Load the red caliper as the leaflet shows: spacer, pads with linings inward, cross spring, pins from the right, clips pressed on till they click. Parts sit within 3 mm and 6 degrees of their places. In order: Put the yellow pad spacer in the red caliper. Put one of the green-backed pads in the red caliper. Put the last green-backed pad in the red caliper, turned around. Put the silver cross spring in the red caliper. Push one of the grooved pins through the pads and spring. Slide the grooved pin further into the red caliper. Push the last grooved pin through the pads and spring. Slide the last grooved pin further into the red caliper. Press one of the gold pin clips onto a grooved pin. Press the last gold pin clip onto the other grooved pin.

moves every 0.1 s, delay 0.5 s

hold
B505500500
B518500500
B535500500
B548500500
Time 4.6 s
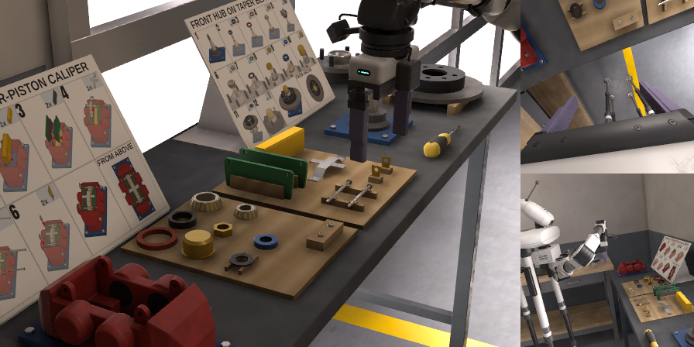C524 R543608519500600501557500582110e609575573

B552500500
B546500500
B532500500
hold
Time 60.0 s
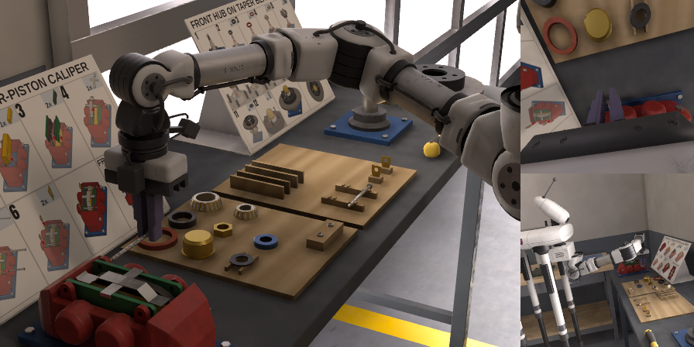C524 R461644520501600500588500452009e535590569

R490500482
R493500489
R496500493499499501500
hold
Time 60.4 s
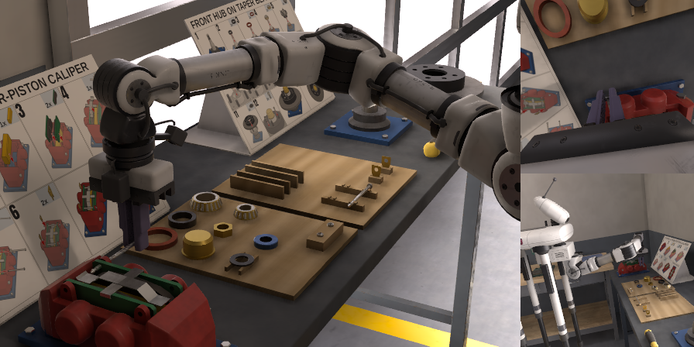C524 R457644512501600501588499452009e529590563

hold
hold
R500500500500500500510
R500500499500500500509
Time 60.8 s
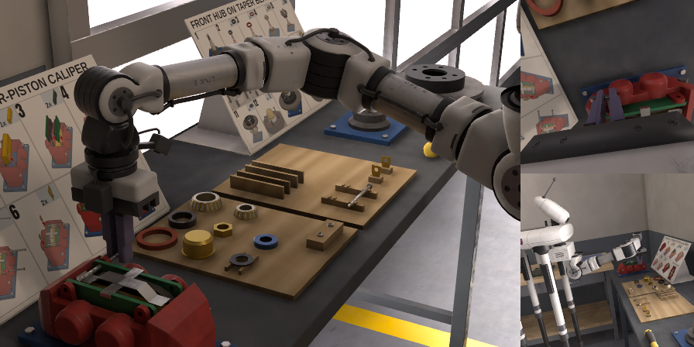C524 R454644506501600501588500452009e526590559

hold
R500500500
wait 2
R502500502
R504499506
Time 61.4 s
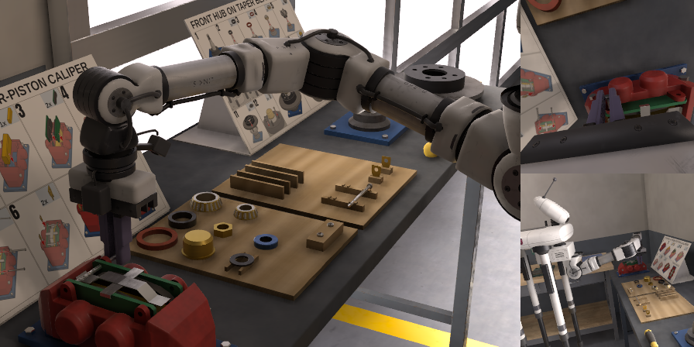C524 R453644505500600500588500453010e525590559

R505499509
R504499507
R502500504
hold
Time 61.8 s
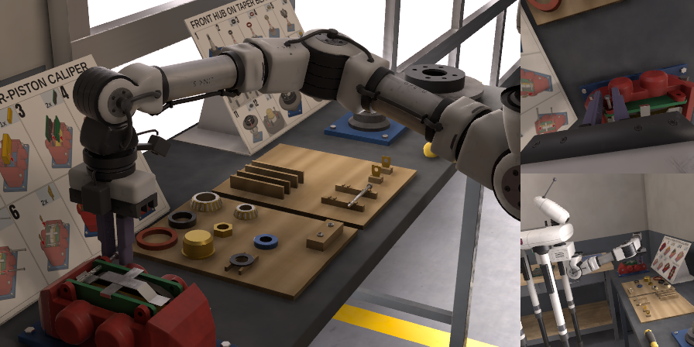C524 R454644506500600500588500453018e526590559

hold
R500500500500500499482
hold
hold
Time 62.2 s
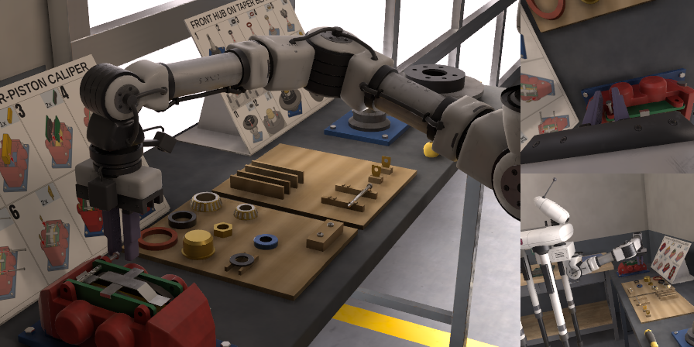C524 R455644508500600500588500453018e528590561

hold
R500500499
R497500494
R494500489
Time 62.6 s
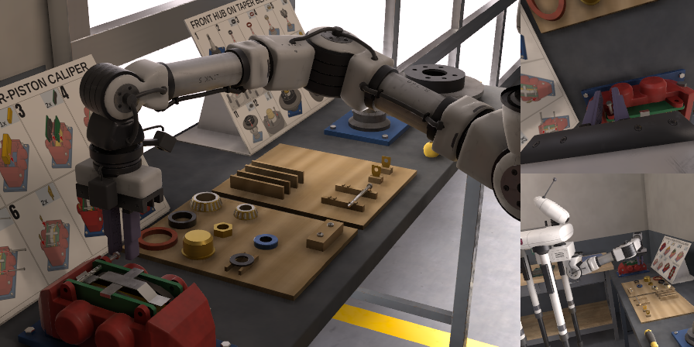C524 R455644508501600500588499453002e527590561

R493500487
R494500489
R496500492
R497500495
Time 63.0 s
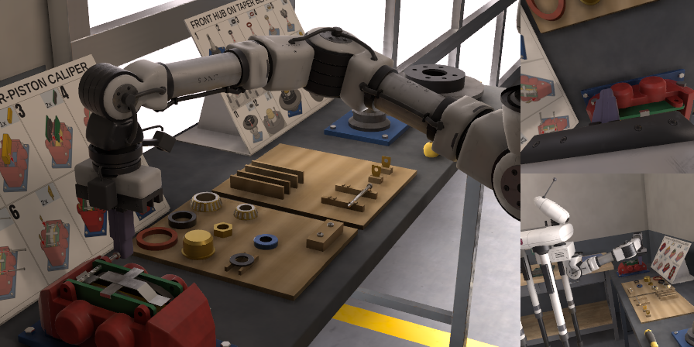C524 R455644508501600500588499453000e527590560

R498500497500500501500
hold
hold
R503498504
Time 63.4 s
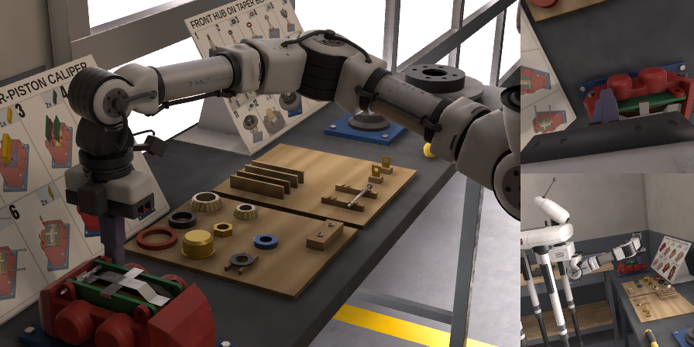C524 R453644503501600500588499453000e524590557

R507496511
R516492520e517499520
R525490527
R535491535
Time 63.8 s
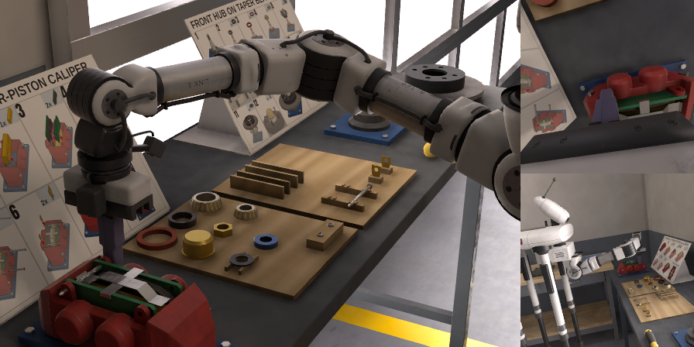C524 R452644503501600501588500453000e524590556

R542494542500500499510
R547497545500501499506
R548499546500501499508
R548500546
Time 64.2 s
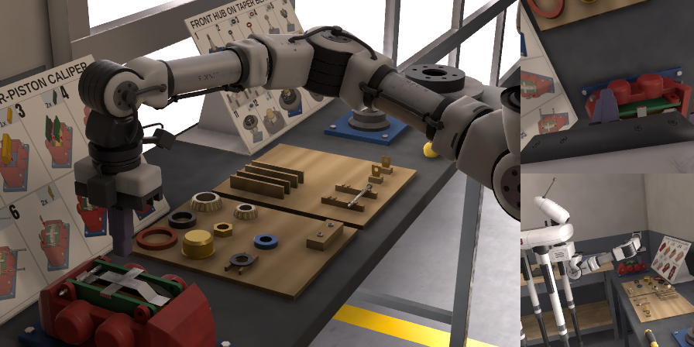C524 R458642510500600500588500453000e530589563

R548502547500500499503
R548503547
R548504547500500500513
R547504546
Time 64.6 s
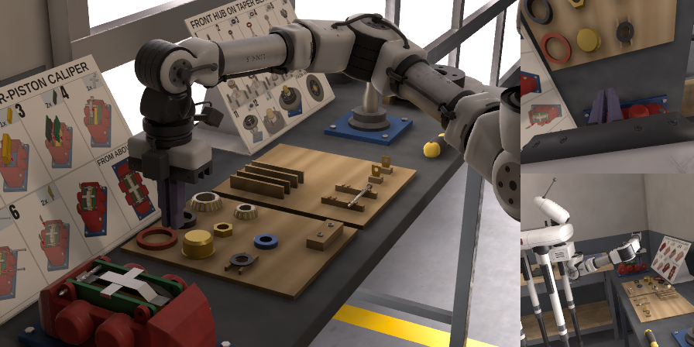C524 R476640527500600500588500452008e549588579

R547505546500500499504
R547506546
R547507546500500499503
R547507546
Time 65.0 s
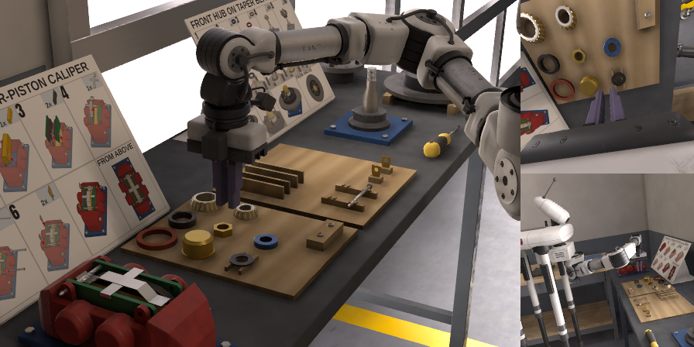C524 R494640546500600500588500452015e573590589

R547508546
R547509546
R547510545
R545511544500501500500
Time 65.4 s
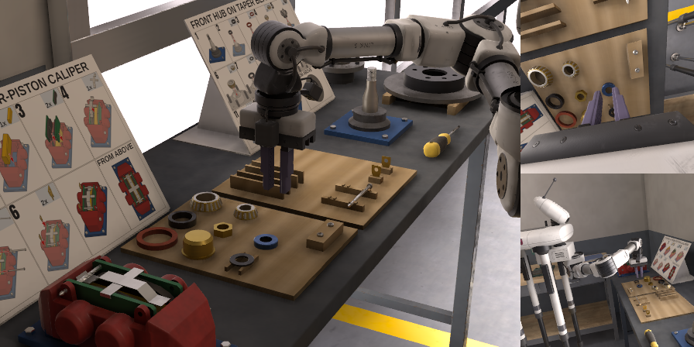C524 R515643566500600500588500452022e598594593

R543513542500501500503
R538514537
R531513530
R522511522501500500500e517511492
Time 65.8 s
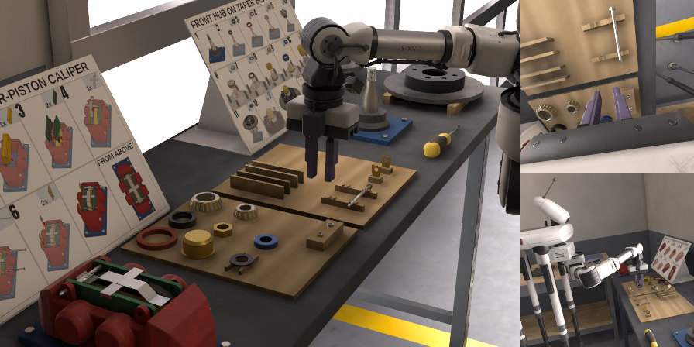C524 R534647584500600500588500452022e620599590

R514509514
R507506508
R504504504
hold
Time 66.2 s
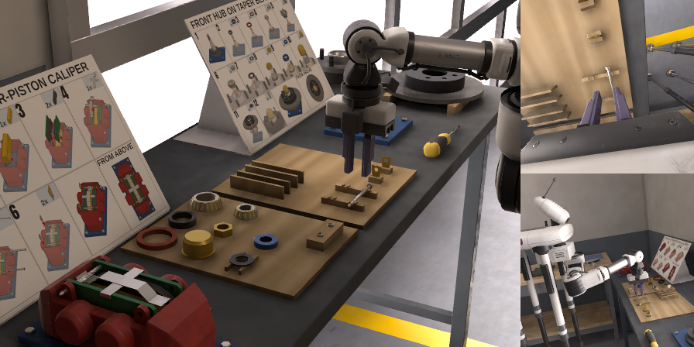C524 R548652598500600499587500452025e635604585

hold
hold
hold
R499509501
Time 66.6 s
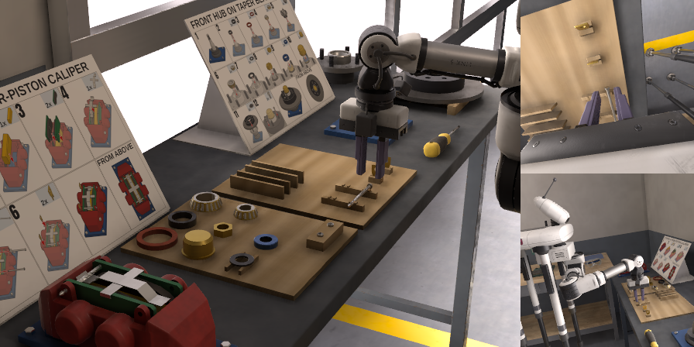C524 R551654601500600500588500452025e639607583

R499517501
R499519501
R500514500
hold
R500503500
R500500500
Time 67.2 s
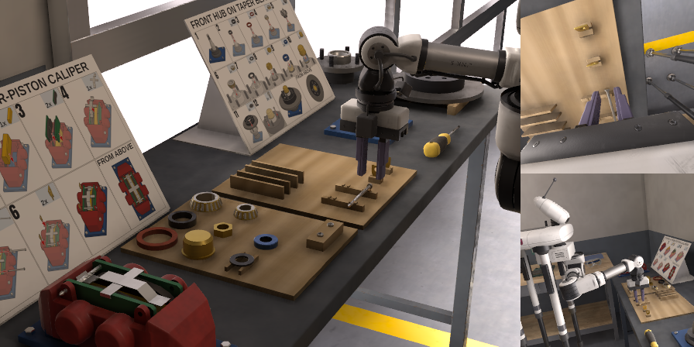C524 R551658601500600500587500452025e639609583

R500500500500500500475
hold
hold
hold
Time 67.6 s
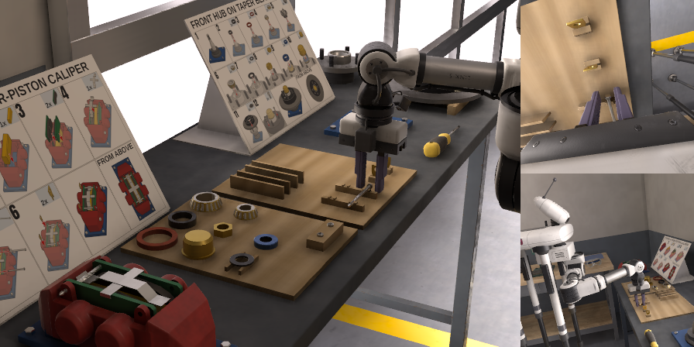C524 R551661601500600500587500452025e639610583

hold
hold
R500494500
R500483499
R500476500
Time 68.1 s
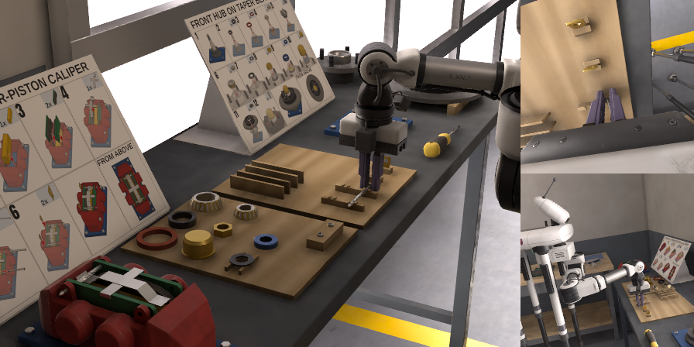C524 R551661601500600500588500452009e639610583

R500479500
R500487500
hold
hold
hold
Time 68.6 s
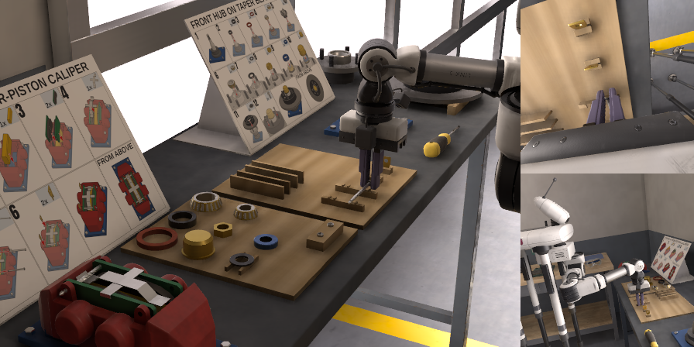C524 R551657601500600500587500452009e639608583

hold
hold
R491494488
R482489475
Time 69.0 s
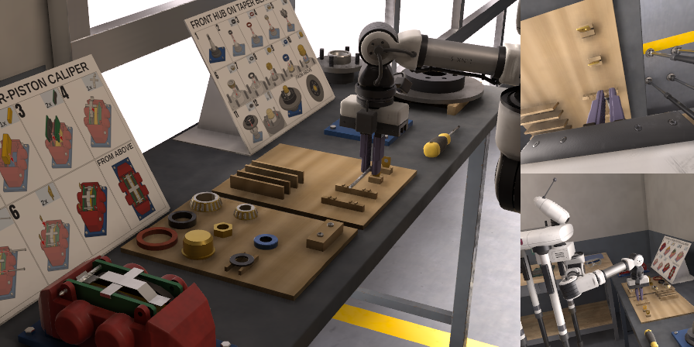C524 R551653601500600500587500452009e638606583

R472487460
R467489452
R463490447
R463492446
R463494446
R463494446
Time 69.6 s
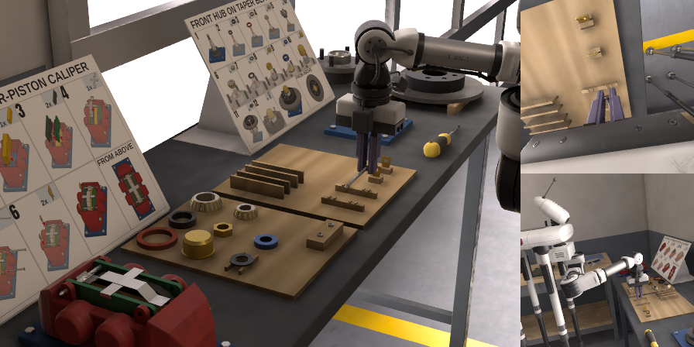C524 R547650595500600500587500451009e634603586

R463495446
R463496446500500500500
R463497446e437489501
R463497446
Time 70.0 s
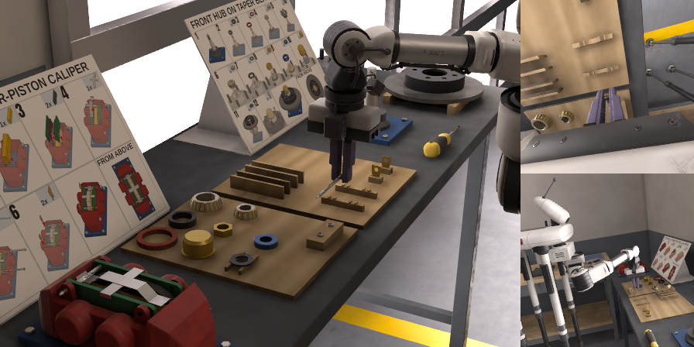C524 R532646574500600501587500452009e618598591

R463497446
R463498446
R464499447
R465499450
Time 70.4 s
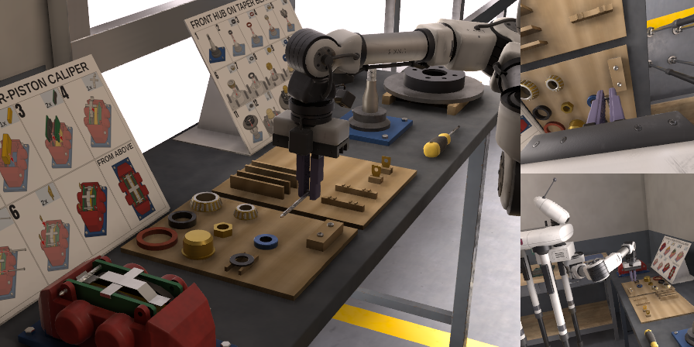C524 R518644553500600501587500452009e594592593

R470500456500501500500
R475501463
R482502474
R488501483
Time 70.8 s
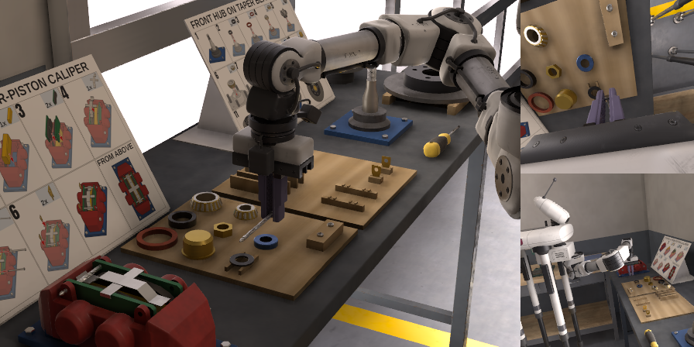C524 R503643531500600501587500452009e568587587

R493501490
R496501494
hold
hold
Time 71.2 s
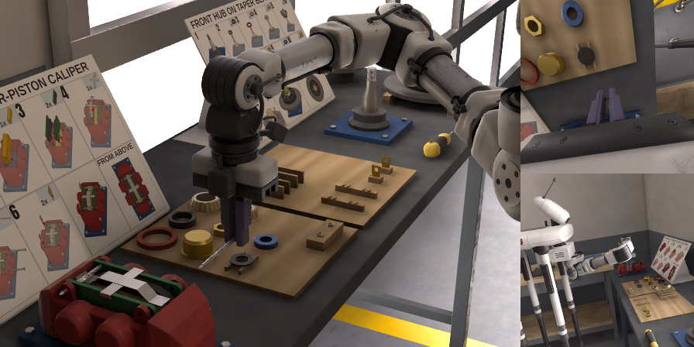C524 R491644513501600501587500451009e551585579

hold
R498500496499499500500
R495500492
R493500488
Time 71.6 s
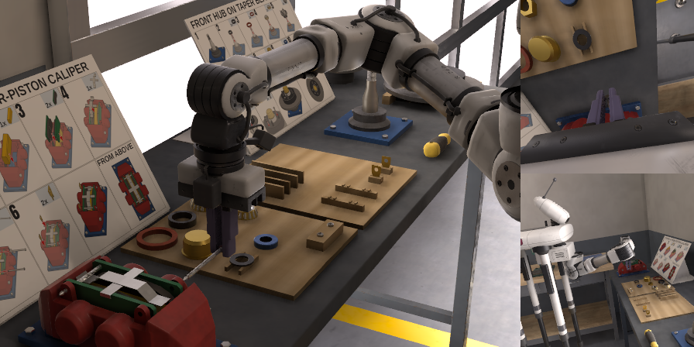C524 R489644510500600501587500451009e548585577

R492500486
R491500483
R489500480
R487499477
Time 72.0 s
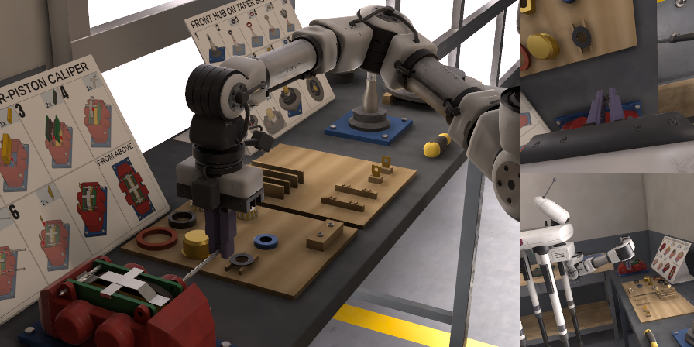C524 R488644509500600500588500452009e547586576

R486499475
R488500478
R490500483
R494500489
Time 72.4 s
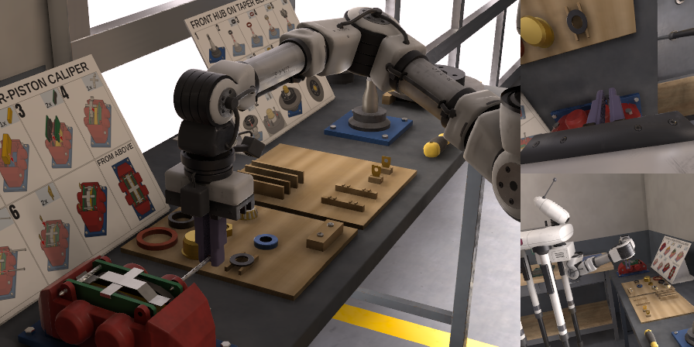C524 R484644502501600500587499452009e541585572

R496500493
hold
hold
R500500500
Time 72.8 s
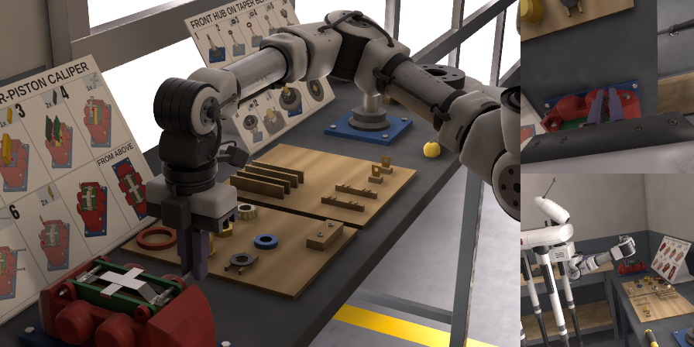C524 R480644494501600500588499452009e533585565

hold
hold
R500500500500500500510
R500500500500500500509
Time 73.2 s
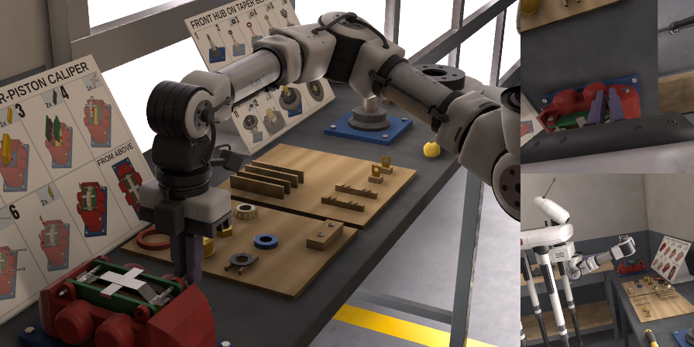C524 R479644492501600500588500452009e532585564

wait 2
R502500502
R504499507
R505499510
R504499509
R502500504
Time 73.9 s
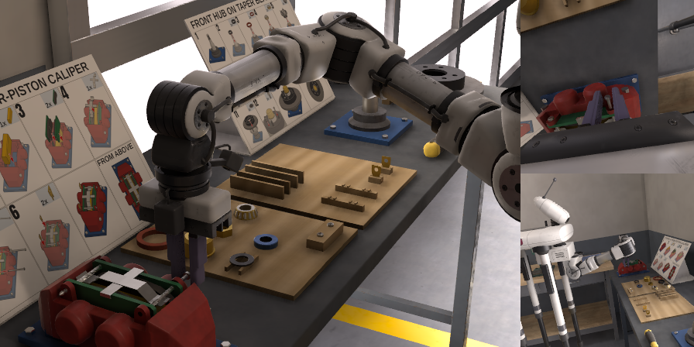C524 R479644492501600500588500452018e532585564

hold
hold
R500500501500500500482
hold
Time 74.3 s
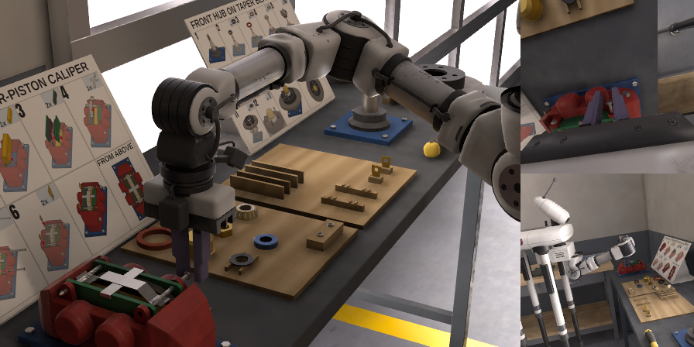C524 R480644495500600500588500452018e534585566

hold
hold
hold
hold
hold
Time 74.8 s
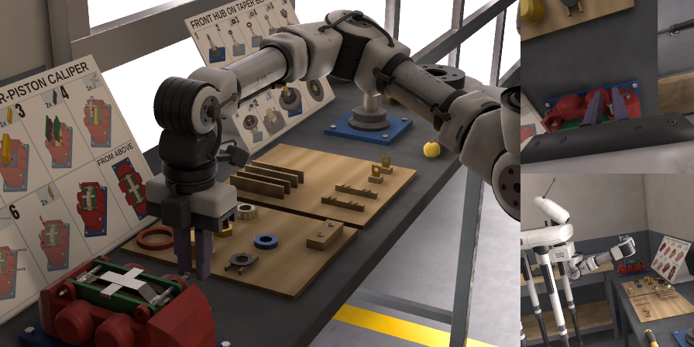C524 R480644495501600500588500452018e535585566

hold
R498500497
R495500491
R493500487
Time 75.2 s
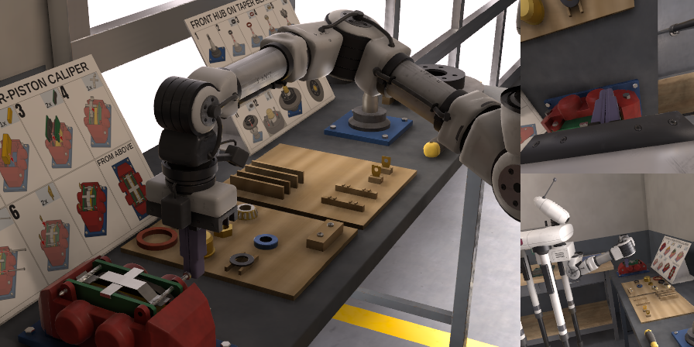C524 R480644495500600500588500452000e535585566

R494500487
R495500490
R496500494
R498500497
hold
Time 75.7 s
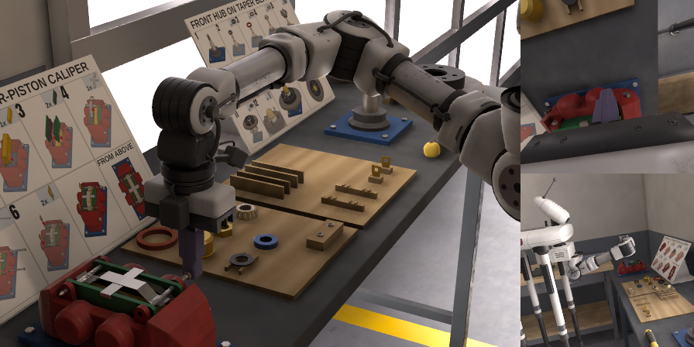C524 R479644493501600500588500452000e532585564

hold
R503498505
R508496513
R515492524500501500500
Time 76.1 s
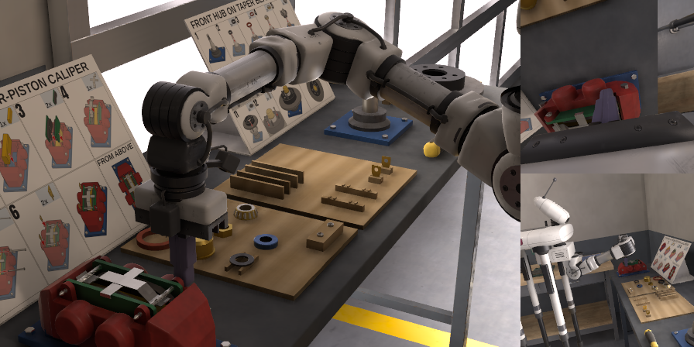C524 R477644490501600500587499452000e530585562

R520490533500503500500
R528490544500508500500
R533493553500513500510
R537495558500517500506
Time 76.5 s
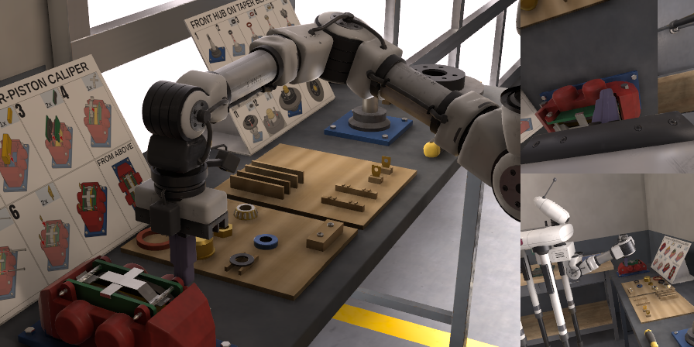C524 R478643492501600500588500452000e532584564

R537497559500520500508e563502532
R537499558500523499500
R537500558500525499504
R537501559500526499500
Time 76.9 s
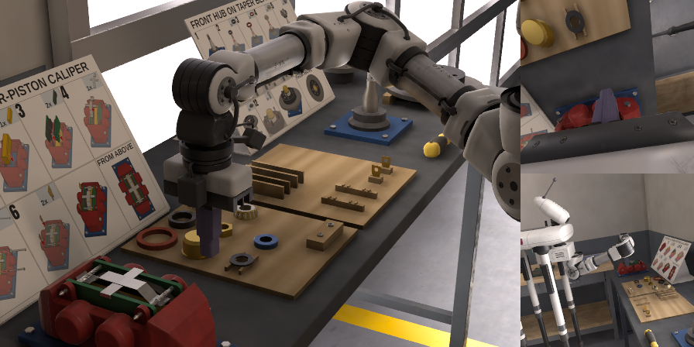C524 R490639511500600500581500441000e548582576

R538502559500527499510
R537503559500528499500
R536503558500528500504
R536504558501528500500
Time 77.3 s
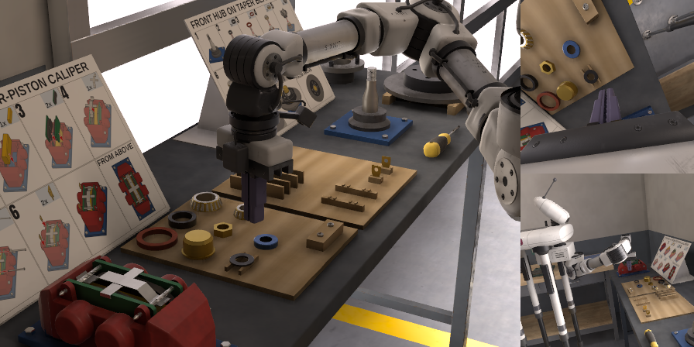C524 R503639532500600500562500421006e574583587

R537504558501528499504
R537505559500527499500
R537506559500526500500
R537508559501525500500
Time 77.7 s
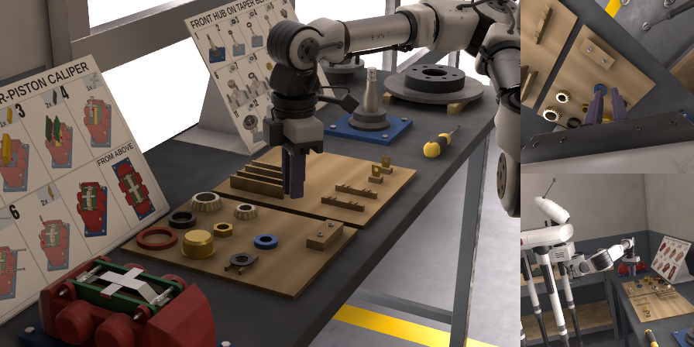C524 R518640555500600499528499404020e601584590

R537508558501524500500
R536510557501521499500
R534511555500518499503
R531512549500514500500
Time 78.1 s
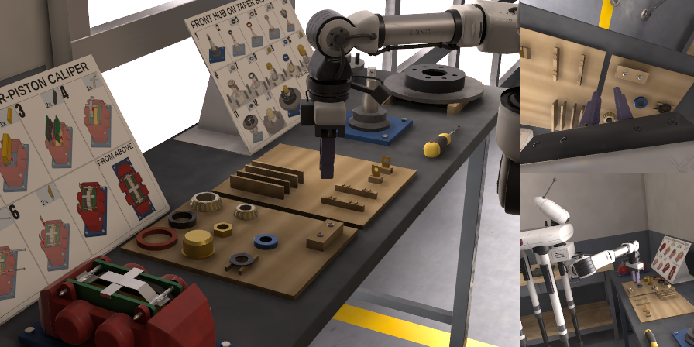C524 R533642578500600499490499400024e622586586

R526512541501511500500
R519511529501506500500
R512509520
R506507511
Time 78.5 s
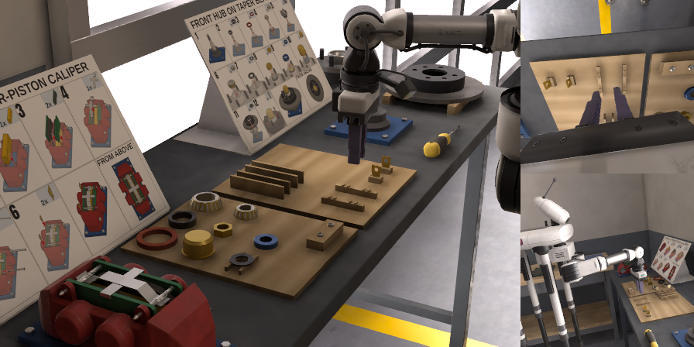C524 R549646604500600499459499409024e635589582

R503504506
R501502502
hold
hold
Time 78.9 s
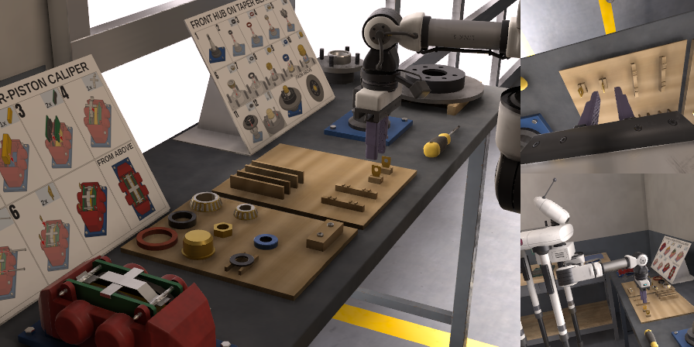C524 R556650615500600500452499412027e639592581

hold
hold
R498509497500501500495
R497517494500501500491
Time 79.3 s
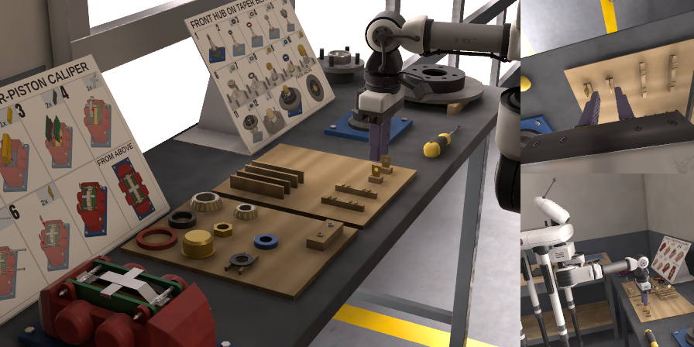C524 R556651616500600500452500412027e639593581

R498519495500500500500
R499513498
R500507500
R500503500
hold
R500500500500500500482
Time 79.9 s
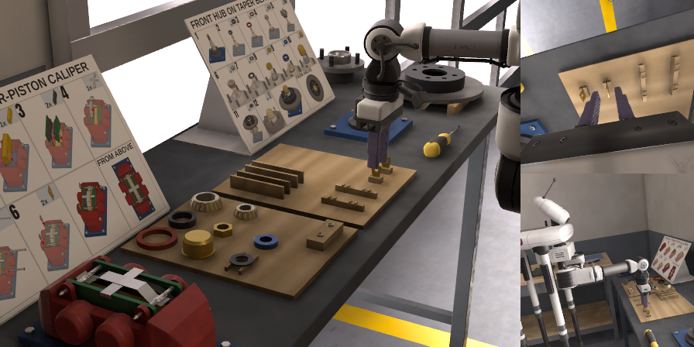C524 R556657614500600500452500412018e639595581

hold
hold
hold
R500498500
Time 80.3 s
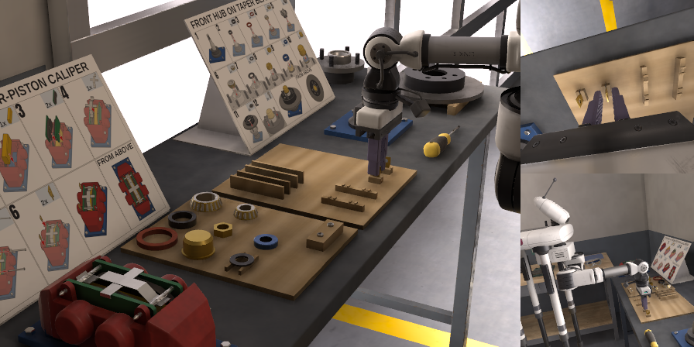C524 R556658614500600500452500412018e639596581

R500488500
R500478500
R500477500
R500483500e499494499
R500492499
